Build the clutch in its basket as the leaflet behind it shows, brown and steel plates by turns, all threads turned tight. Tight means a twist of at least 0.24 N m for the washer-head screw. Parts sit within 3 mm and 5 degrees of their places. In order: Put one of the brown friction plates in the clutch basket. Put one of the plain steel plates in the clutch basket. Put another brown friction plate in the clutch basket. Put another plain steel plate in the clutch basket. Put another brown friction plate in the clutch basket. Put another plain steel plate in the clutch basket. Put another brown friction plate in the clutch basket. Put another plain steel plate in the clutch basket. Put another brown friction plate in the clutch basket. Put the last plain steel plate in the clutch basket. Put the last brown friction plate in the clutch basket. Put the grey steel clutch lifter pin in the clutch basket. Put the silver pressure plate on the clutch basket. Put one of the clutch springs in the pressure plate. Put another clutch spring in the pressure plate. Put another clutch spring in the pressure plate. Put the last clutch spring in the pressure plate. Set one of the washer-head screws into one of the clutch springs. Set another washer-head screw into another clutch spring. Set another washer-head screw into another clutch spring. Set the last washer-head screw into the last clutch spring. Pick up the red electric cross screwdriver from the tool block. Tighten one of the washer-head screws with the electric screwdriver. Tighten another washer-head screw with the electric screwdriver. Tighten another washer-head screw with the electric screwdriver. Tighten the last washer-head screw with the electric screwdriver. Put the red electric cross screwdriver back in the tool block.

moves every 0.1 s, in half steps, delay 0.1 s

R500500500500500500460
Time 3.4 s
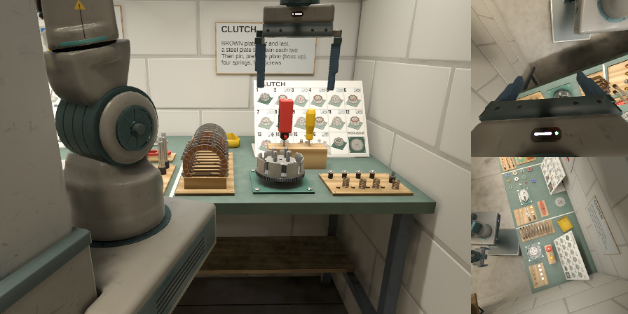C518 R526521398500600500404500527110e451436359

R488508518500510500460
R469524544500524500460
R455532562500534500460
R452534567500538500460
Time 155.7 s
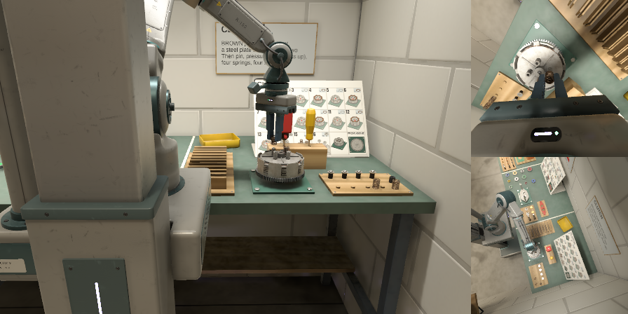C518 R529568482500600500427500569017e456459471

R501508502
R501516502
R502524501
R500528500
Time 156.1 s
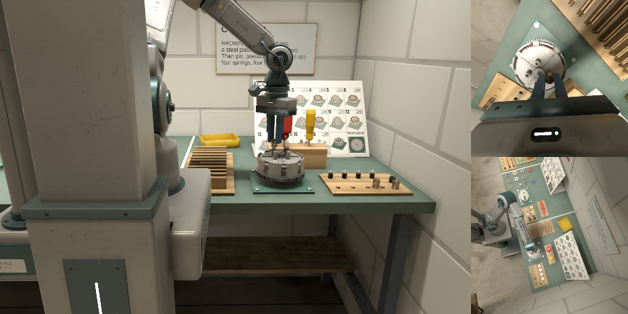C518 R529572483500600500427500569017e457461473

R500528500
R500526500
R500516500
R500506500
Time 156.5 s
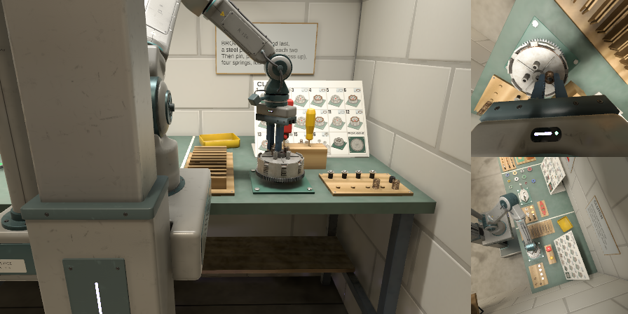C518 R529576483500600500427500569017e459463474

hold
hold
R500502500501500502510
R500502500500500500509
hold
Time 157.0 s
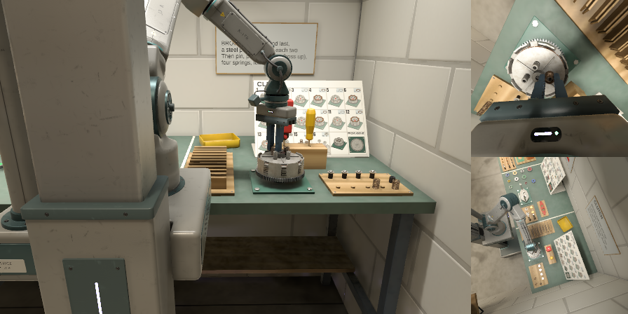C518 R529576483500600500427500569027e459463474

hold
hold
hold
R498478501
R506458498
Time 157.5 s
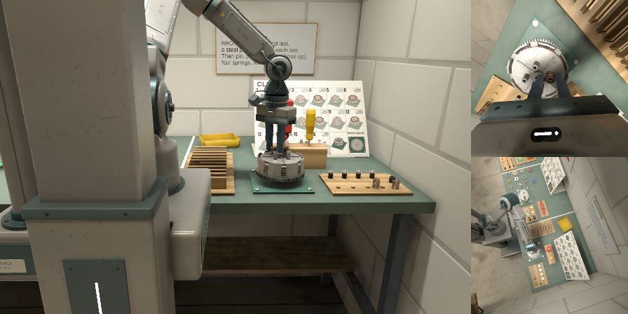C518 R529576482500600499427501569026e458462474

R539472489e522498496
R575504479e559522517
R595522475e579534522
R594522474e582538517
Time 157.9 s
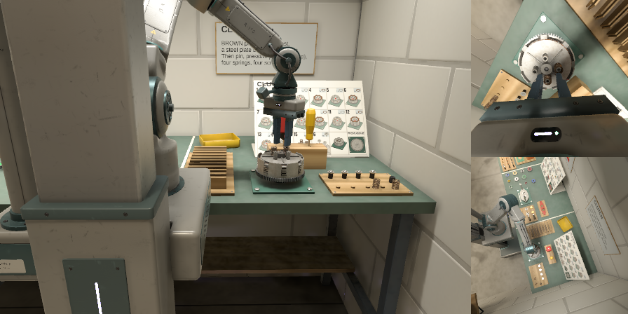C518 R539572480500600500427500569026e468465475

R591520475e580538511
R595526475e581542508
R595522475e580542503
R592520474e581544498
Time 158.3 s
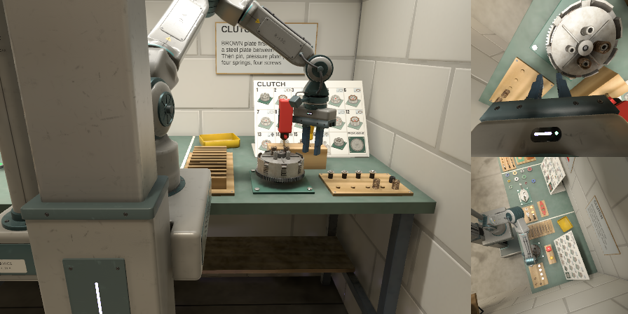C518 R560577474500600500427500569026e486474477

R592522474e579546494
R592522474e578548489
R593520476e576548483
R593520476e575552479
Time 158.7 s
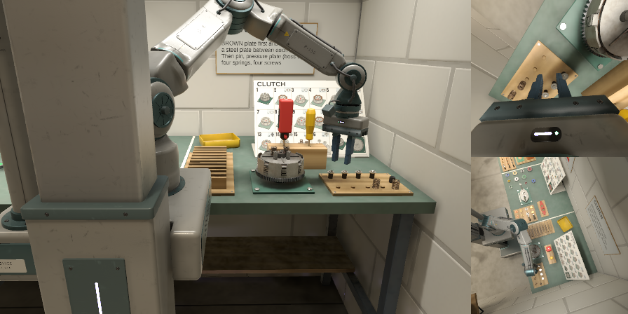C518 R579582469499600500427500569026e503484475

R592522474
R585522476
R554512485
hold
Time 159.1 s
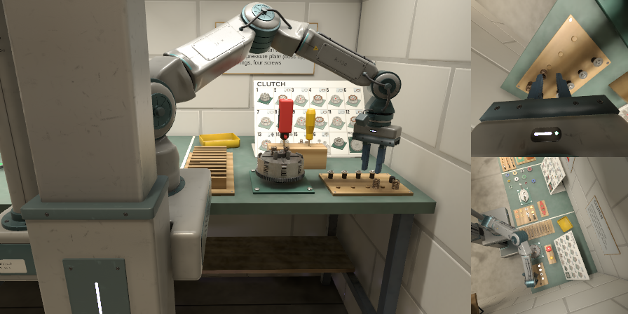C518 R598587464499600500427499569026e517494469

hold
hold
R500514500
R498528501
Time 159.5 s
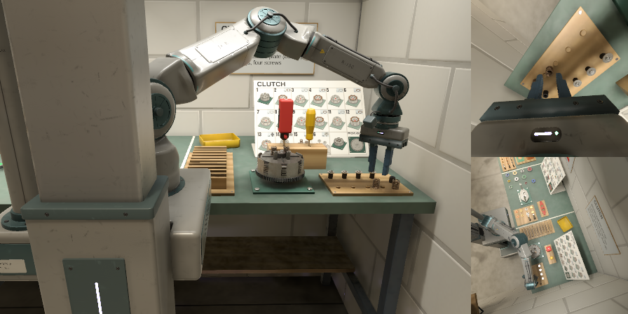C518 R599587464500600501427500569026e517495469

R498536501
R498532501
R498518501
hold
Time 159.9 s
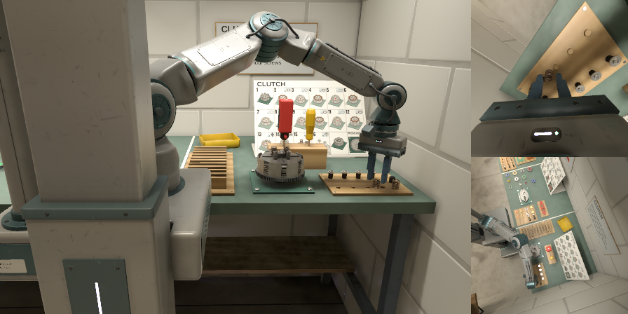C518 R598594464500600501427499569026e518497470

R500500500
hold
R500500500500500500474
hold
hold
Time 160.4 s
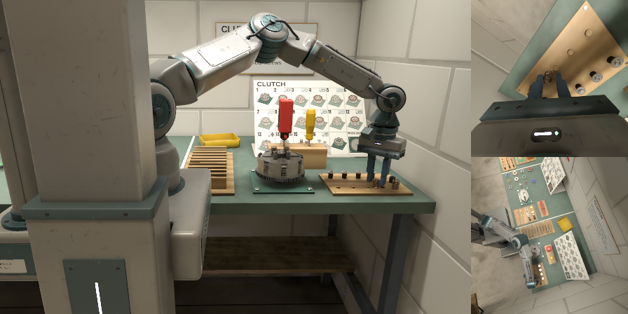C518 R598594464500600501427500569017e518498470

hold
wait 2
R500460500e488484503
R494422500
R460422505
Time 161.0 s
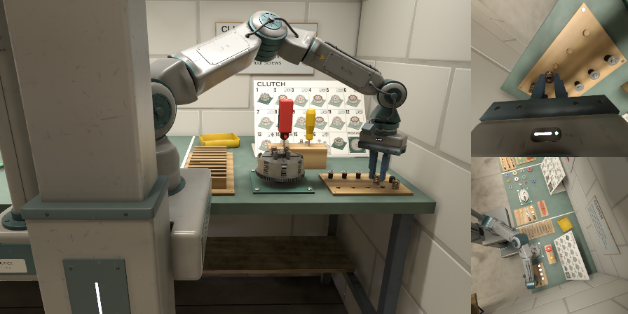C518 R598586464500600501427500569017e516494470

R426446510
R409458515
R407460516e416440519
R407462516
